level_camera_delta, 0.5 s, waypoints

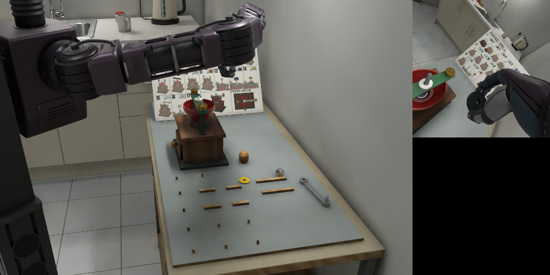R 62 388 1175, 0 100 0, -44 0 90, 35, tips 13 14 105, 20 60 106, 6 62 105, -9 36 47, -18 35 43. Base. Camera 656, 0 46 89, 100 0 0

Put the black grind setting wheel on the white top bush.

R413497454499446500485t501513498i499492499m500494499r500500500l500500500 B500500500
